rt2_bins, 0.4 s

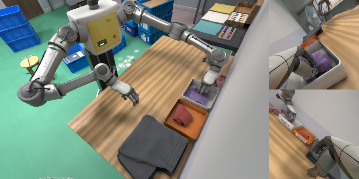R 561 -154 943, 20 7 -98, 92 33 21, 61, tips 12 12 134, 25 89 135, 7 89 135, -11 90 131. L 770 283 841, 3 -14 -99, -24 96 -14, 2, tips 18 -45 133, 25 -63 135, 6 -62 135, -11 -57 131. Base. Camera 955 -396 1601, -51 36 -78, 64 76 -7

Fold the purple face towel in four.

0 128 128 128 128 128 128 105 128 128 128 128 128 128 128 128 128 128 128 128 131 117 164 134 129 128 255 128 128 128 128 128 128 128 129 128 128 128 128 128 128 128
